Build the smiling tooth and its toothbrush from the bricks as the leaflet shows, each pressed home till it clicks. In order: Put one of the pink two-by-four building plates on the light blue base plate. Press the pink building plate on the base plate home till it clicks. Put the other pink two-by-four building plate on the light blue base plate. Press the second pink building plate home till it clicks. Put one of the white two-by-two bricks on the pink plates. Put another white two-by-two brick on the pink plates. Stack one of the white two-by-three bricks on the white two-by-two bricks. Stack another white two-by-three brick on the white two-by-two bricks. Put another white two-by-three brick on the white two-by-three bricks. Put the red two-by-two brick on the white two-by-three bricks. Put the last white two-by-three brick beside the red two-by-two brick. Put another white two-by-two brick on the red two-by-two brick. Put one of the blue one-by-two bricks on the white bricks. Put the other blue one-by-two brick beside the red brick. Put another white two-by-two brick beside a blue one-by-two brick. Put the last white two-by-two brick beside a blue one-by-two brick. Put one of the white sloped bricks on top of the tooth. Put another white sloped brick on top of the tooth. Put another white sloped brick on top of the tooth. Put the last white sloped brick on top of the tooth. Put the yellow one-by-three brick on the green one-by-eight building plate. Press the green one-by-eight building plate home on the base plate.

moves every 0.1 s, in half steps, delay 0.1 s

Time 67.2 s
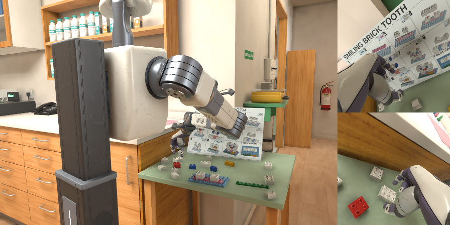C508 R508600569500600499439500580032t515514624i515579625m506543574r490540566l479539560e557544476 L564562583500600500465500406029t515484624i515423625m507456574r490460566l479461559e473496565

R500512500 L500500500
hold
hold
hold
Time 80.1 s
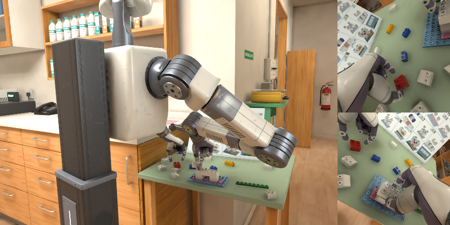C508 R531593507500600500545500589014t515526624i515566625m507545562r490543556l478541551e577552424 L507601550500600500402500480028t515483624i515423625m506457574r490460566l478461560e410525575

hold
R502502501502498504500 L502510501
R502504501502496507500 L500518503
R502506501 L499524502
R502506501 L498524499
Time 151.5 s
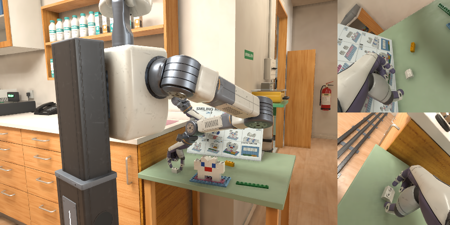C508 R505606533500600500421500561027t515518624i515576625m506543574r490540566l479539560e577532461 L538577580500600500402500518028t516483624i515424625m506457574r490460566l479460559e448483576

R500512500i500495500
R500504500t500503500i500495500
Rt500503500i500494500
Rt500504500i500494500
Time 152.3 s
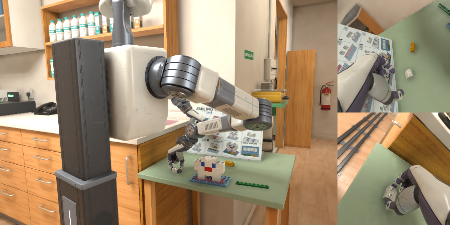C508 R505608533500600500421500561018t515522624i515567626m507543574r490540566l479539560e576534461 L538577580500600500402500518028t516483624i515424625m506457574r490460566l479460559e448483576

R503422500t505544480i509459477m500500497l501500497
R504400498500502500500m500500497r500500497
R509378494500506500500t505545479i509460477m500500497r500500497l501501498e529430495
R513368490498512499500i509459477m500500497l500500498
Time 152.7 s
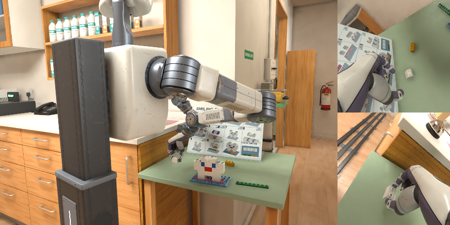C508 R506592533500600501421500562014t515525624i515564625m507543571r490540563l479539557e579528461 L538577580500600500402500518028t516483624i515424625m506457574r490460566l479460559e448483576

R520362483498518499500t505543480m500500497r500500497l500500498
R528364479500524500500t505542480i509457476m500500497r500500497l500500498
R540368470499532502500
R551374463499540502500m500500497r500501497l500501498
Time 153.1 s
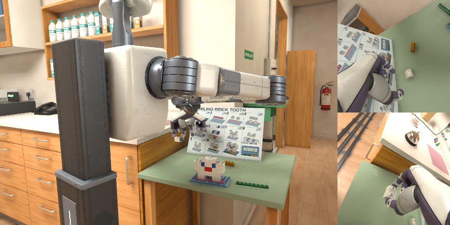C508 R510566530500600501430500571014t515526624i515565625m507543567r490540559l479540554e586513457 L538577580500600500402500518028t516483624i515424625m506457574r490460566l479460559e448483576

R563384453498552499500e532426424 Le500500500
R575400444498564499500e530434410
R587424435500574500500m500501498r499501499l500501499e524446395
R594456428500580500500
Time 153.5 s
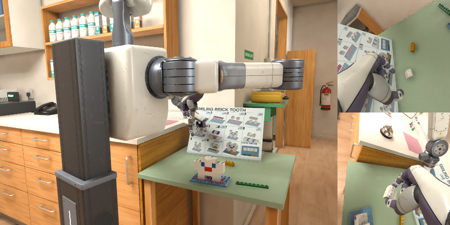C508 R523545520500600500460500592014t515526624i515566625m507543565r490541557l479541552e592500443 L538577580500600500402500518028t516483624i515424625m506457574r490460566l479460559e448483576

R599498425500582500500
R600532428499582502500m500501499r500501499
R588574436497574500500
R574602445497562500500
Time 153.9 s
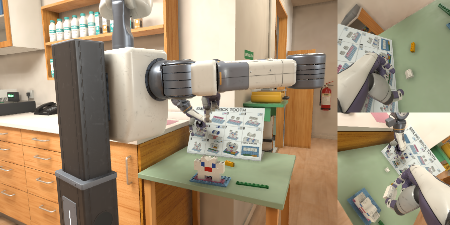C508 R542545506500600501512499599014t515526624i515566625m507545563r490542557l478542552e595498421 L538577580500600500402500518028t516483624i515424625m506457574r490460566l479461559e447483576

R556626459498546499500e494558455
R540634470498532499500e493558470
R522624481498520499500
R510610490
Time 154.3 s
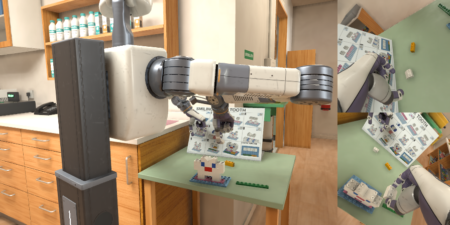C508 R552568499500600500540500592014t515526624i515566625m507545562r490543556l478542551e594508411 L538577580500600500402500518028t516483624i515424625m506457574r490460566l479460559e447483576

R504584498501504498500
R501560498
R498532499
R500512500500500500500
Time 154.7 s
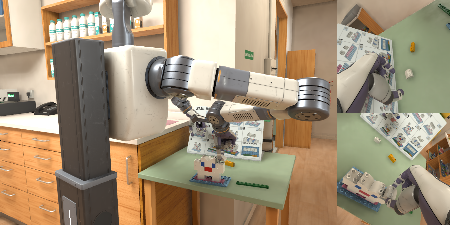C508 R553583498500600500543500590014t515526624i515566625m507545562r490543556l478542551e592517411 L538577580500600500402500518028t516483624i515424625m506457574r490460566l479460559e448483576

hold
hold
hold
hold
R496502502500502500500
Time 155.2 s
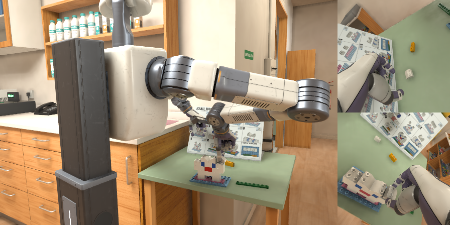C508 R553583498500600500543500590014t515526624i515566625m507545562r490543556l478542551e592518411 L538577580500600500402500518028t516483624i515424625m506457574r490460566l479460559e448483576

R492504504
R492506504
R496504502
R497506500
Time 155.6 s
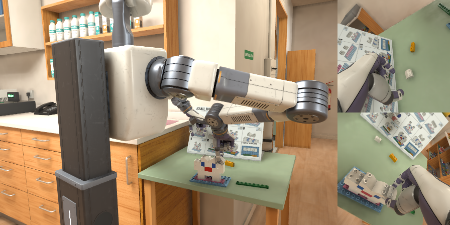C508 R552584499500600500544500590014t515526624i515566625m507545562r490543556l478542551e592519412 L538577580500600500402500518028t516483624i515424625m506457574r490460566l479460559e448483576

R500508500
R500512500
R500514500
R500522500
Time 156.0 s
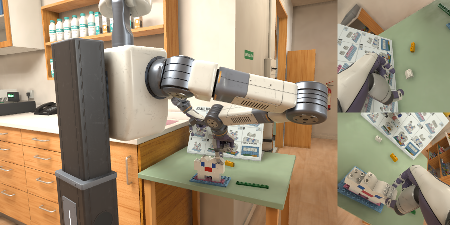C508 R551585499500600500544500590014t515526624i515566625m507545562r490543556l478542551e592519413 L538577579500600500402500518028t516483624i515424625m506457574r490460566l479460559e448483576

R500528500
R500526500
R501522498
R503512500e502496501
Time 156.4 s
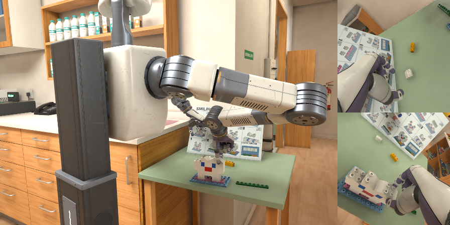C508 R551586499501600501544499590014t514526624i515566625m507545562r490543556l478542551e592520413 L537576579500600500402500518028t516483624i515423625m506457574r490460566l479460559e448483576

R503502500
R502500501499500502500
hold
hold
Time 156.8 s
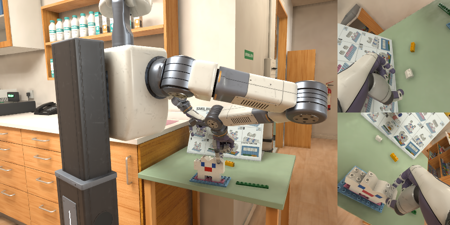C508 R551586499500600500544500590014t515527624i515566625m507545562r490543556l478542551e592519413 L538577580500600500402500518028t516483624i515424625m506457574r490460566l479460559e448483576

hold
hold
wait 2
Le491514506
Le477528510
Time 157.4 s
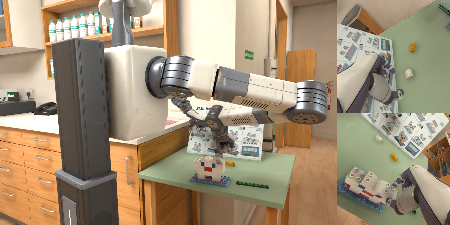C508 R551586499500600500544500590014t515527624i515566625m507545562r490543556l478542551e592519413 L538577580500600500402500518028t516483624i515424625m506457574r490460566l479460559e448483576

Le473536512
Le473542512
Le472544511
Le474552511
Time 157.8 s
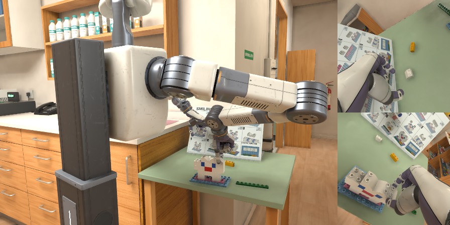C508 R551586499500600500544500590014t515527624i515566625m507545562r490543556l478542551e592519413 L538577580500600500402500518028t516483624i515424625m506457574r490460566l479460559e443489578

Le476556509
Re500500500 Le475560506
Le475562504
Le482564501
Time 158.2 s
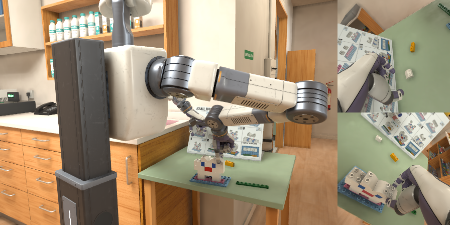C508 R551586499500600500544500590014t515527624i515566625m507545562r490543556l478542551e592519413 L538577580500600500402500518028t516483624i515424625m506457574r490460566l479460559e438499579

Le481554498
hold
hold
hold
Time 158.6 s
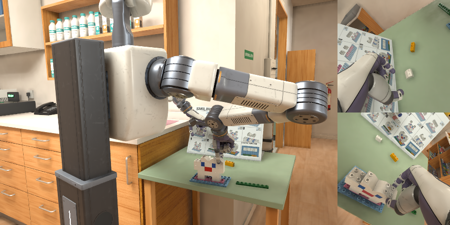C508 R551586499500600500544500590014t515527624i515566625m507545562r490543556l478542551e592519413 L537577580500600500402500518028t516483624i515424625m506457574r490460566l479460559e435509579

hold
Le504488501
Le509474502
Le512460501
Le514458501
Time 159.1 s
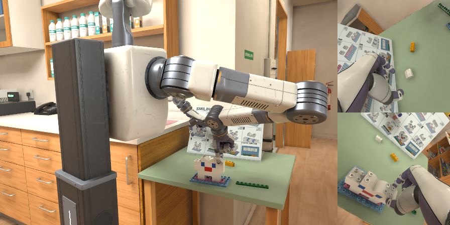C508 R551586499500600500544500590014t515527624i515566625m507545562r490543556l478542551e592519413 L538577580500600500402500518028t516483624i515423625m506457574r490460566l479460559e436507579

Le516454499
Re500496503 Le514462498
hold
hold
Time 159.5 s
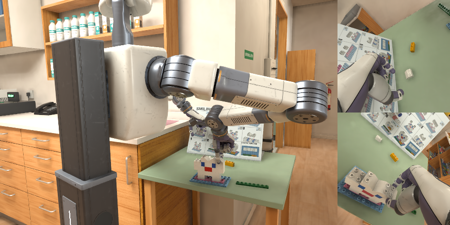C508 R551586499500600500544500590014t515527624i515566625m507545562r490543556l478542551e592519413 L538577580500600500402500518028t516483624i515423625m506457574r490460566l479460559e438499579

hold
hold
hold
Le493518502
Re500502500 Le486536502
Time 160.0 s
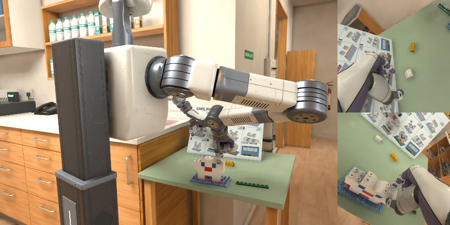C508 R551586499500600500544500590014t515527624i515566625m507545562r490543556l478542551e592519413 L538577580500600500402500518028t516483624i515424625m506457574r490460566l479460559e439498579

Le482548501
Le483548500
Le488544499
hold
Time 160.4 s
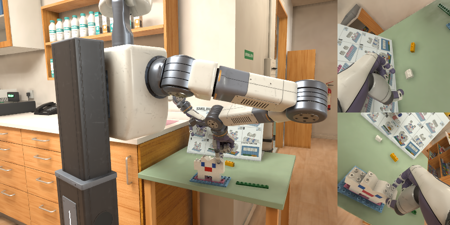C508 R551586499500600500544500590014t515527624i515566625m507545562r490543556l478542551e592519413 L538577580500600500402500518028t516483624i515424625m506457574r490460566l479461559e436506579

hold
hold
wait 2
Le504484501
Le512470501
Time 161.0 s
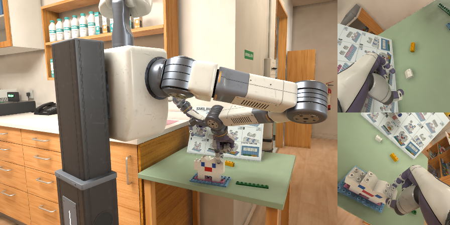C508 R551586499500600500544500590014t515527624i515566625m507545562r490543556l478542551e592519413 L538577580500600500402500518028t516483624i515424625m506457574r490460566l479460559e435509579

Le514454501
Le514454501
Re499504502 Le516458499
hold
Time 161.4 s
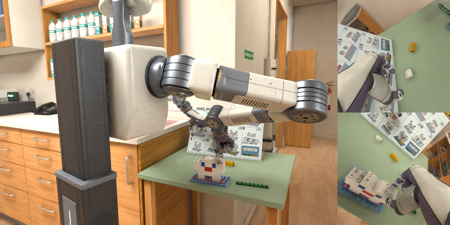C508 R551586499500600500544500590014t515527624i515566625m507545562r490543556l478542551e592519413 L538577580500600500402500518028t516483624i515423625m506457574r490460566l479461559e437502579

hold
hold
hold
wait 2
Re501500498 Le492522501
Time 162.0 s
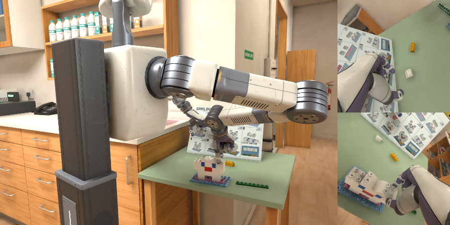C508 R551586499500600500544500590014t515527624i515566625m507545562r490543556l478542551e592519413 L538577580500600500402500518028t516483624i515424625m506457574r490460566l479460559e439499579

Le489538502
Le484548501
Le486546499
Le488538499
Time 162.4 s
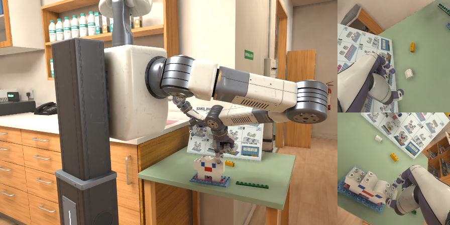C508 R551586499500600500544500590014t515527624i515566625m507545562r490543556l478542551e592519413 L538577580500600500402500518028t516483624i515424625m506457574r490460566l479461559e437504580

hold
hold
hold
hold
Le504486501
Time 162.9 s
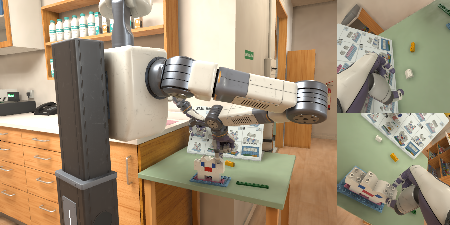C508 R551586499500600500544500590014t515527624i515566625m507545562r490543556l478542551e592519413 L538577580500600500402500518028t516483624i515424625m506457574r490460566l479460559e435509579

Le512470501
Le512456501
Le514454501
Re500502500 Le516456499
